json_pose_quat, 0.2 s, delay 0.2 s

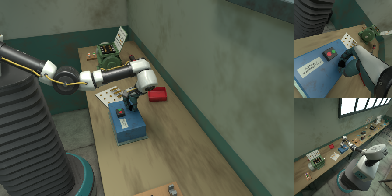R 508 -321 98, 0 0 -100, -22 98 0, 20, tips 15 29 125, 24 64 126, 6 64 126, -10 42 56, -22 42 51. Base. Camera 191 -1047 747, 39 70 -60, 87 -50 -1
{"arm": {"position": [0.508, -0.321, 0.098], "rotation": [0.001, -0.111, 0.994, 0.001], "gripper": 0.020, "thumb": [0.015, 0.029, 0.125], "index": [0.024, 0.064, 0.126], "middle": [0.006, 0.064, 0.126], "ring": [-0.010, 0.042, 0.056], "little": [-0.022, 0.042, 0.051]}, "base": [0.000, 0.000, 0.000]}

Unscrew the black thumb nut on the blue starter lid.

{"arm": {"position": [0.508, -0.322, 0.100], "rotation": [-0.001, 0.019, 1.000, 0.001], "gripper": 0.024, "thumb": [0.016, 0.026, 0.125], "index": [0.024, 0.067, 0.126], "middle": [0.007, 0.067, 0.126], "ring": [-0.010, 0.041, 0.056]}}
